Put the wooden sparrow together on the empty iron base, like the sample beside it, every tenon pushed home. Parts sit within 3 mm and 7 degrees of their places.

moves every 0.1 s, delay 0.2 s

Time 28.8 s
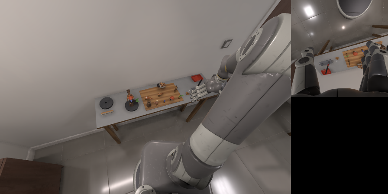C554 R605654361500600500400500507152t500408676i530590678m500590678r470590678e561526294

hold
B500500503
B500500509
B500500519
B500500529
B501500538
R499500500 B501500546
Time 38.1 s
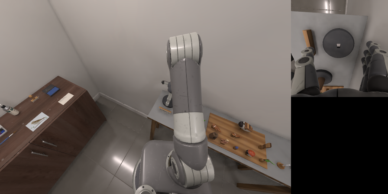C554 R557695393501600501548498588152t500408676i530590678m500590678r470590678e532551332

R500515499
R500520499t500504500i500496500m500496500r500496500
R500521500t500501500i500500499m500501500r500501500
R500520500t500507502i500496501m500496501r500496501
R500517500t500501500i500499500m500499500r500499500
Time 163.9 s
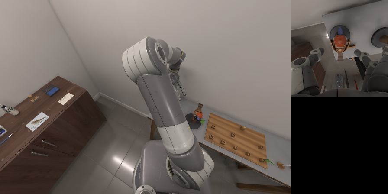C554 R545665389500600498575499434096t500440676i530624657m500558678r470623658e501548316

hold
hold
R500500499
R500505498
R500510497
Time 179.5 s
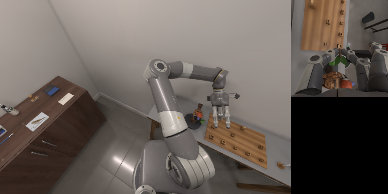C554 R625669333525580446459458419004t500486676i530595677m500513679r470597676e511589349

R452492529500511485500
R450493529501511486500
R450495528502511487500
R449497527502511487500
R447498526502511488500
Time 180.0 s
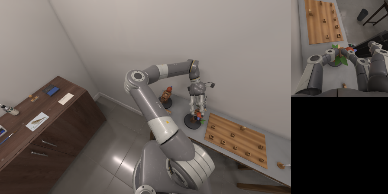C554 R599663349537571440432476430004t500486676i530595677m500513679r470597676e489596339

R446500526502510489500
R447503525503510490500
R446505525503510491500
R446507526502509492500
R447510526502508493500
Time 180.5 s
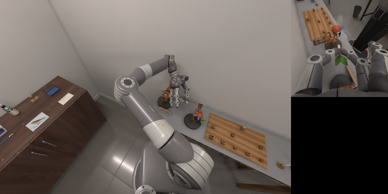C554 R567661365542564436416501446004t500486676i530595677m500513679r470597676e479598332

R448513527502507494500
R449517528502505496500
R452522529
R457527530500499500500
R469533531499495501500
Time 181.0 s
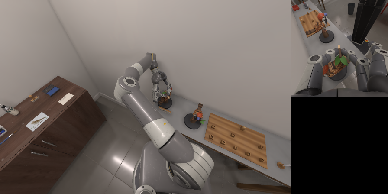C554 R538667379543561433411517458004t500486676i530595677m500513679r470597676e481599334

R480538531498491503500
R496541529496488502500
R511542526494485501500
R519537520495486500500
R520528513496490500500
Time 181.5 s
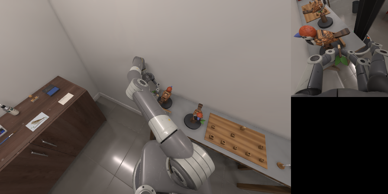C554 R523685395552558437417515446004t500486676i530595677m500513679r470597676e494615345

R518517504498494500500
R515509498
R508503497
hold
hold
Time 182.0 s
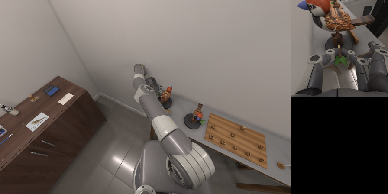C554 R532698400562553442427512433004t500486676i530595677m500513679r470597676e500629347

hold
R502501498499499500500
R504502496
R504502496499499500500
R503501497
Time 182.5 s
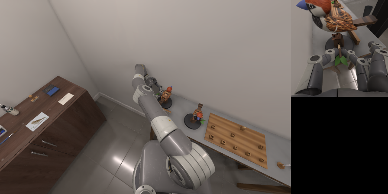C554 R533698399562554443427512432004t500486676i530595677m500513679r470597676e499628346

R503501497
R503501498501500501500
R503498497505500506500
R504495497509500512500e469478483
R504493496511500515500
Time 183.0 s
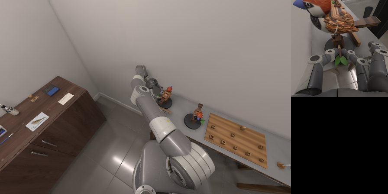C554 R535699398562554443428511432004t500486676i530595677m500513679r470597676e495628345

R506494496512500515500
R506496496512500514500
R506497496511500513500
R506498496509500511500
R505499496506499508500
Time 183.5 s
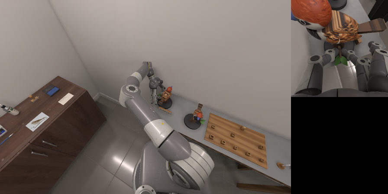C554 R537698396545578456425506434004t500486676i530595677m500513679r470597676e481615336

R503500498503499504500
hold
R500500500
hold
Rt500505498m500491496
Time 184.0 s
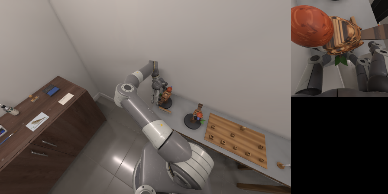C554 R539697395535587464425503434004t500486676i530595677m500513679r470597676e478609333

Rt500502499m500497499
Rt500499500m500501500
Rt500498500m500502500
Rt500497500m500503500
Rt500496500m500504500
Rt500488500i500515492m500510500r500513492
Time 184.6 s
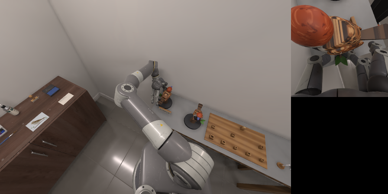C554 R539697395535587464425503434007t500485676i530595677m500515679r470597676e478609333

Ri500522487m500509499r500520488
Ri500521486r500520487
Rt500496499i500514490r500514489
Ri500509492m500501500r500509493
Ri500506495r500506495
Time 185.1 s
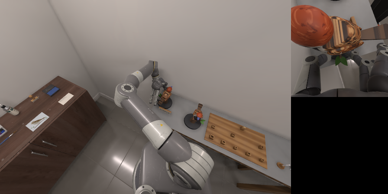C554 R539697395535587464425503434029t500473676i530616664m500525678r470617664e478609333

R500499500
R497493503r500501499
R494485506t500495500i500505496m500504500
R491477509t500487500m500513500
R489472512t500481500i500502498m500519500
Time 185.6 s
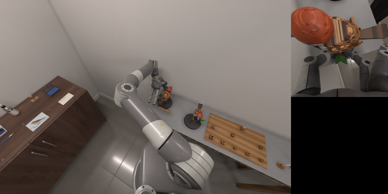C554 R538695396535587464425503434031t500472676i530622660m500526678r470624658e478608333

R487466514
R486463515
R488468513
R491477509
R496489505
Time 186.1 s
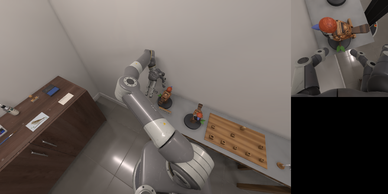C554 R531678403535587465425503434068t500454676i530624657m500545678r470624657e481599334

R499497501
hold
hold
R500500500
hold
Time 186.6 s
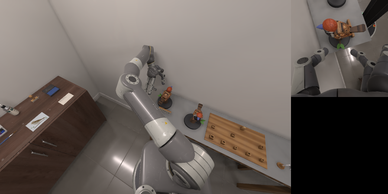C554 R530673405535587464425503434069t500453676i530624657m500545678r470624657e483596335

hold
hold
hold
hold
hold
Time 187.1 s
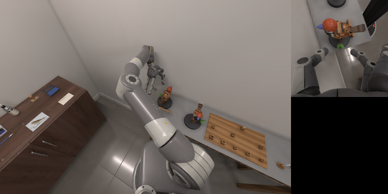C554 R530673405535587464425503434069t500453676i530624657m500545678r470624657e483596335

done
